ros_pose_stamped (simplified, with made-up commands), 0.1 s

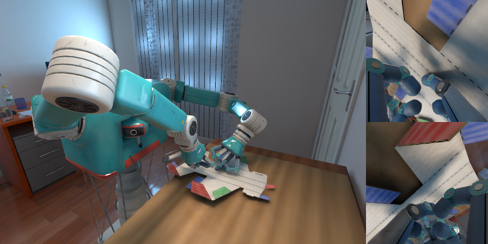R 367 1 841, 1 48 -88, 3 87 48, 0, tips 0 11 116, 19 0 91, 0 19 91, -19 0 91. L 421 51 820, -42 -50 -75, 15 78 -61, 5, tips 0 -1 123, 19 0 91, 0 -19 91, -19 0 91. Base. Camera 615 -522 1220, -48 81 -34, 87 50 -3
right_pose: {position: {x: 0.3671, y: 0.0008, z: 0.8414}, orientation: {x: 0.016, y: 0.968, z: 0.250, w: 0.003}}
right_gripper: {position: 0.0000}
right_thumb: {thumb_x: 0.0000, thumb_y: 0.0106, thumb_z: 0.1165}
right_index: {index_x: 0.0193, index_y: 0.0000, index_z: 0.0908}
right_middle: {middle_x: 0.0000, middle_y: 0.0193, middle_z: 0.0910}
right_ring: {ring_x: -0.0194, ring_y: 0.0000, ring_z: 0.0910}
left_pose: {position: {x: 0.4210, y: 0.0513, z: 0.8200}, orientation: {x: -0.139, y: -0.926, z: 0.299, w: 0.184}}
left_gripper: {position: 0.0045}
left_thumb: {thumb_x: 0.0000, thumb_y: -0.0013, thumb_z: 0.1230}
left_index: {index_x: 0.0192, index_y: 0.0000, index_z: 0.0912}
left_middle: {middle_x: 0.0000, middle_y: -0.0192, middle_z: 0.0910}
left_ring: {ring_x: -0.0192, ring_y: 0.0000, ring_z: 0.0912}
base: {forward: 0.0000, left: 0.0000, turn_left: 0.000}

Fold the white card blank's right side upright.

right_pose: {position: {x: 0.3675, y: -0.0005, z: 0.8411}, orientation: {x: 0.016, y: 0.968, z: 0.251, w: 0.003}}
right_gripper: {position: 0.0050}
right_thumb: {thumb_x: 0.0000, thumb_y: 0.0014, thumb_z: 0.1227}
right_index: {index_x: 0.0199, index_y: 0.0000, index_z: 0.0908}
right_middle: {middle_x: 0.0000, middle_y: 0.0198, middle_z: 0.0911}
right_ring: {ring_x: -0.0199, ring_y: 0.0000, ring_z: 0.0908}
left_pose: {position: {x: 0.4205, y: 0.0521, z: 0.8109}, orientation: {x: -0.136, y: -0.928, z: 0.294, w: 0.186}}
left_gripper: {position: 0.0283}
left_thumb: {thumb_x: 0.0000, thumb_y: 0.0237, thumb_z: 0.1320}
left_index: {index_x: 0.0194, index_y: 0.0000, index_z: 0.0913}
left_middle: {middle_x: 0.0000, middle_y: -0.0192, middle_z: 0.0914}
left_ring: {ring_x: -0.0194, ring_y: 0.0000, ring_z: 0.0913}
base: {forward: 0.0001, left: 0.0000, turn_left: 0.000}
